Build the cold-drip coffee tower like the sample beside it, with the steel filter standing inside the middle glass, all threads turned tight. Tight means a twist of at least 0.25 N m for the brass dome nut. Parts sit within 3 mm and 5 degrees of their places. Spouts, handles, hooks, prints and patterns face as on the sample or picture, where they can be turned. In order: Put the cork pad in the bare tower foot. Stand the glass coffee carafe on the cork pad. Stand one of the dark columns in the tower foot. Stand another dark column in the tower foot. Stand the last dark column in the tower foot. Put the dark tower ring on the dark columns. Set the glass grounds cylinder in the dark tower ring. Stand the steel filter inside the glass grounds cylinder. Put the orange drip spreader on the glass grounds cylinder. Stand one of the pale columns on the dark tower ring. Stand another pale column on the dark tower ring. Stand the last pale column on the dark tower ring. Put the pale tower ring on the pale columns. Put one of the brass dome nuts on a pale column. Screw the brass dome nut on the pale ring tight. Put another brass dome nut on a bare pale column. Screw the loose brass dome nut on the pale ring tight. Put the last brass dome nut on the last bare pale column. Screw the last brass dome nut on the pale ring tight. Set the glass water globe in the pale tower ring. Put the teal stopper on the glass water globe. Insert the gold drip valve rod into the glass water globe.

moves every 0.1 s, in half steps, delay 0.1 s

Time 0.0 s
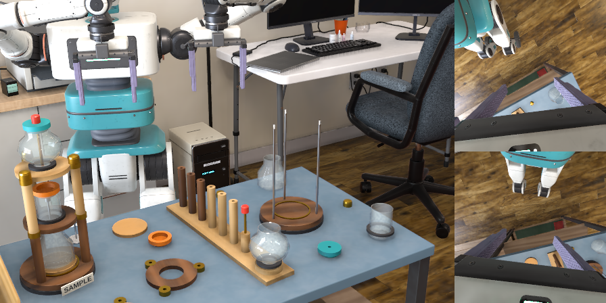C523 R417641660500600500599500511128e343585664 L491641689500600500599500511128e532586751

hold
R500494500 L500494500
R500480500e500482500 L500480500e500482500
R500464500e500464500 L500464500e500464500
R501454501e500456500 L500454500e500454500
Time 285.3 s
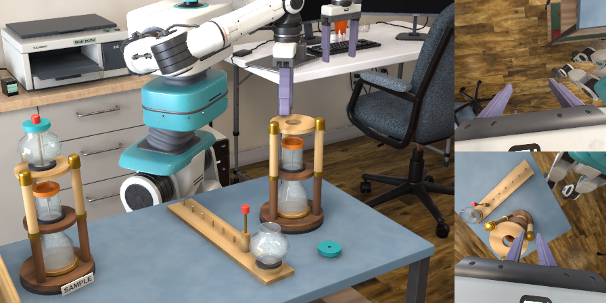C523 R534635618500600500512500599033e471588582 L588639756500600501415500447100e549592815

R500500500500432500500
R500500500500462500500
hold
hold
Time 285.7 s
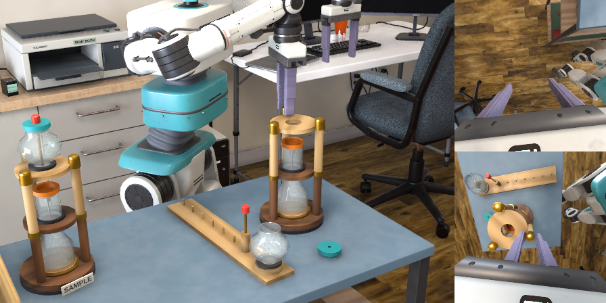C523 R534635618500600500471500596033e472590582 L588639756500600501415500447100e549593815

R500500500500500500467
hold
hold
hold
R500500500500502500500e499492501
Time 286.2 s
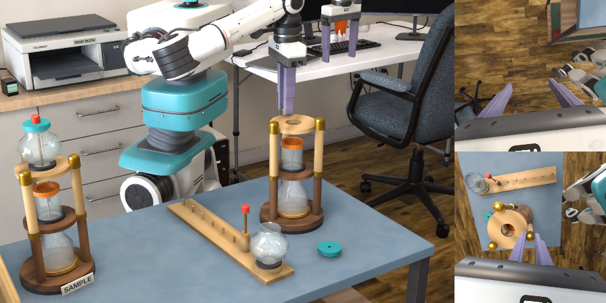C523 R534635618500600500470500596023e472590582 L588639756500600501415500447100e549593815

R500502500500514500500
R500502500500530500500
R500502500500560500500
R500504500500586500500
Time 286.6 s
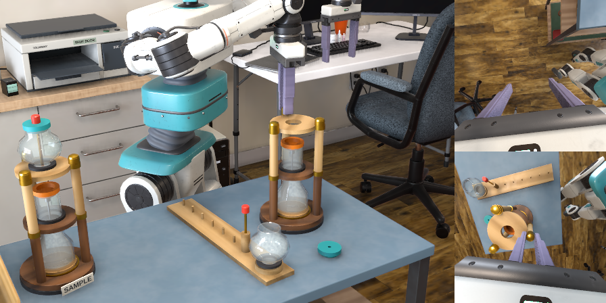C523 R534635618500600500481500598023e472589582 L588639756500600501415500447100e549593815

R500504500500598500500
R500504500500602500500e493486501
R500506500500602500500
R500506500500600500500
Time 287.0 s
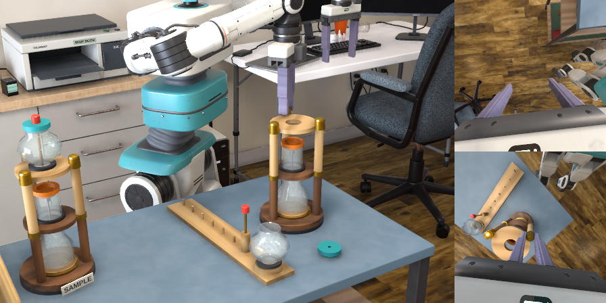C523 R534635618500600500550500586023e471587582 L588639756500600501415500447100e549593815

R500506500500600500500
R500508500501602501500e496490501
R500508500501602501500e494486503
R500508500500600500500
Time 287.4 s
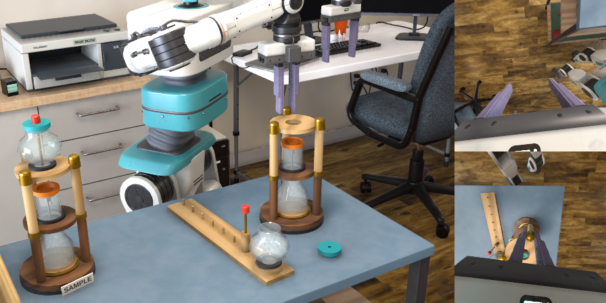C523 R534635618500600500596500527023e470585582 L588639756500600501415500447100e549593815

R500508500500600500500
R500508500500602500500
R500508500500602500500
R500508500501600501500e494486503
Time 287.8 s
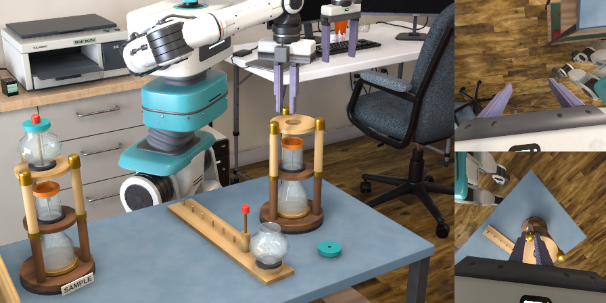C523 R534635618500600500588500452023e469582583 L588639756500600501415500447100e549593815

R500508500500600500500
R500508500500602500500
R500508500500602500500
R500508500500600500500
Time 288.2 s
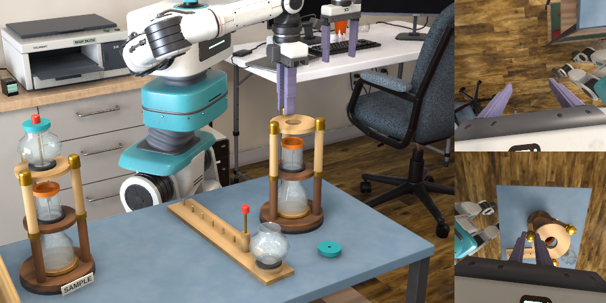C523 R534635618500600500529500404023e468579584 L588639756500600501415500447100e549593815

R500508500500600500500e494486503
R500508500500602500500e493484504
R500508500500602500500e491486503
R500508500501600501500e496488504
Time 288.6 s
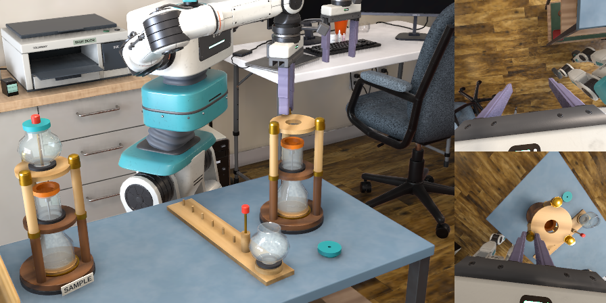C523 R534635618500600499454500411023e467576584 L588639756500600501415500447100e549593815

R500508500501600501500e496488504
R500508500500602500500e496488504
R500508500500602500500e496488504
R500508500500600500500e494486506
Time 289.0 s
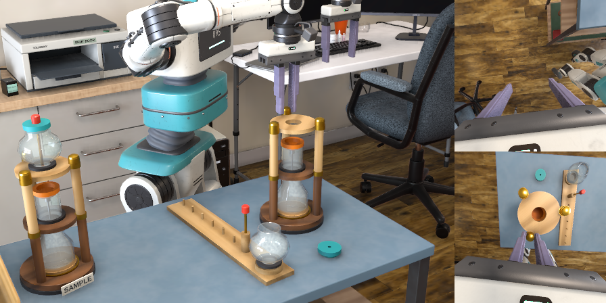C523 R534635618500600500405500468023e466573586 L588639756500600501415500447100e549593815

R500508500500600500500
R500508500500598500500
R500508500500584500500
R500508500500566500500
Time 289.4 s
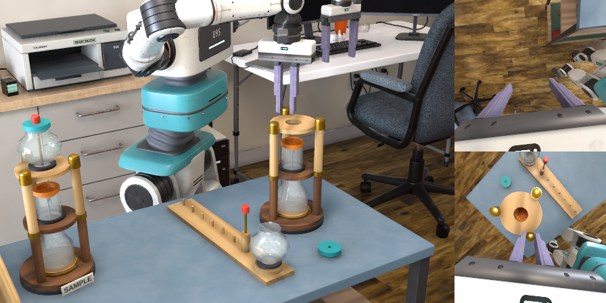C523 R534635618500600500409500542023e466570587 L588639756500600501415500447100e549593815

R500508500500536500500
R500508500500512500500
hold
hold
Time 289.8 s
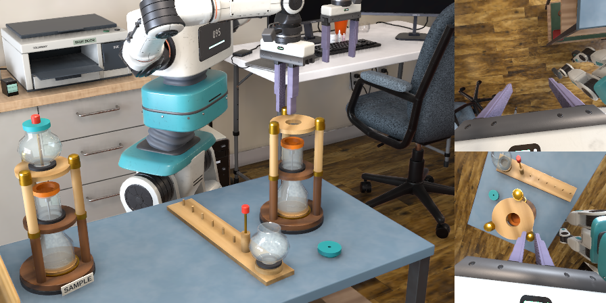C523 R534635618500600500427500568023e465569588 L588639756500600501415500447100e549593815

R500504500
R500500500500498500510
hold
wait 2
R500500500500498500500
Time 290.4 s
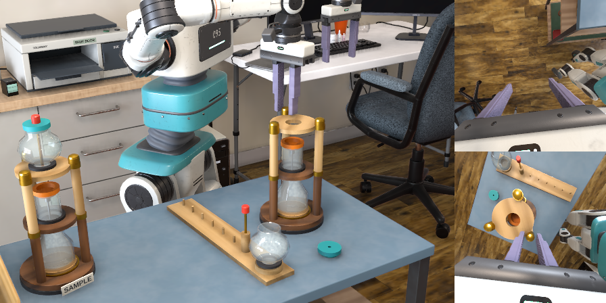C523 R534635618500600500427500568033e465569588 L588639756500600501415500447100e549593815

R500500500500488500500
R500500500500472500500
R500500500500442500500
R500500500500414500500e503510494
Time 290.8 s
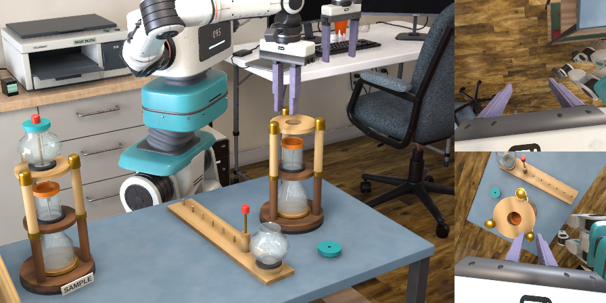C523 R534635618500600500420500560033e465569588 L589639756500600501415500447100e549593815

R500500500500404500500
R500500500500402500500
R500500500500400500500
R500500500500400500500e503512494
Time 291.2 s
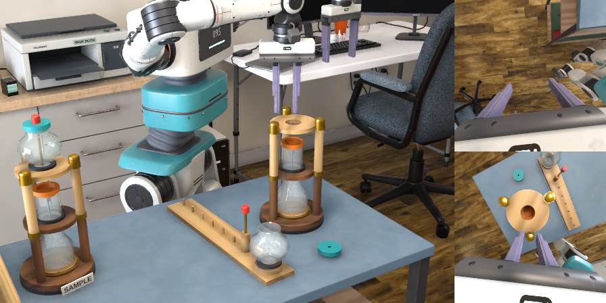C523 R534635618500600500400500495033e466572586 L588639756500600501415500447100e549593815

R500500500500402500500
R500500500500402500500
R500500500500402500500
R500500500500404500500
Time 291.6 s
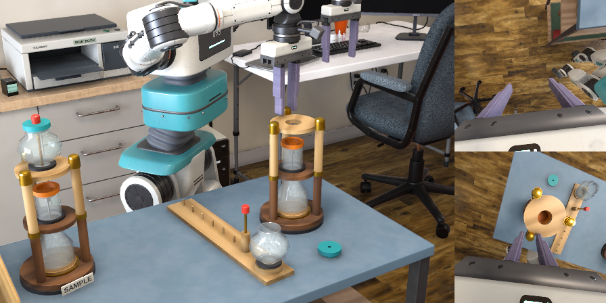C523 R534635618500600500431500428033e467576585 L588639756500600501415500447100e549593815

R500500500500418500500e501506499
R500500500500438500500
R501500501500464500500
hold
